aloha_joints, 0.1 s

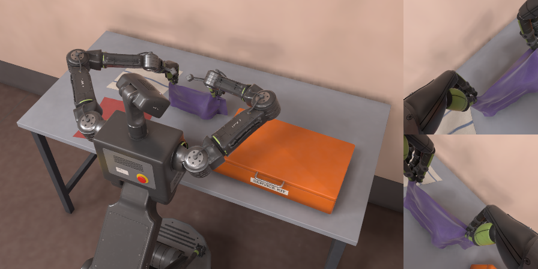R joints 114 33 -112 107 67 -57 74, 532 -70 148, 7 4 -100, 97 21 8, 0, tips 14 39 125, 17 52 126, 4 51 126, -13 47 122, -28 49 109. L joints 109 44 -106 110 64 -60 69, 538 133 148, 8 -5 -100, -99 14 -9, 0, tips 16 -40 124, 23 -52 126, 4 -44 122, -13 -47 122, -28 -49 109. Torso joints 334. Base. Camera -876 -674 1562, 61 29 -74, 41 -91 -2
[1.902, 0.762, -1.853, 1.914, 1.119, -1.049, 1.196, 0.00, 0.016, -0.040, 0.124, 0.023, -0.052, 0.126, 0.004, -0.044, 0.122, -0.013, -0.047, 0.122, -0.028, -0.049, 0.109, 1.989, 0.568, -1.951, 1.874, 1.161, -1.000, 1.290, 0.00, 0.014, 0.039, 0.125, 0.017, 0.052, 0.126, 0.004, 0.051, 0.126, -0.013, 0.047, 0.122, -0.028, 0.049, 0.109, 0.334, 0.000, 0.000, 0.000]

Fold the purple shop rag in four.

[1.904, 0.745, -1.845, 1.862, 1.135, -1.034, 1.159, 0.00, 0.018, -0.066, 0.113, 0.020, -0.034, 0.118, 0.004, -0.043, 0.121, -0.013, -0.047, 0.122, -0.028, -0.049, 0.109, 1.995, 0.552, -1.948, 1.814, 1.193, -0.984, 1.240, 0.00, 0.018, 0.068, 0.112, 0.019, 0.037, 0.119, 0.005, 0.043, 0.122, -0.013, 0.048, 0.122, -0.028, 0.049, 0.109, 0.333, 0.000, 0.000, 0.000]
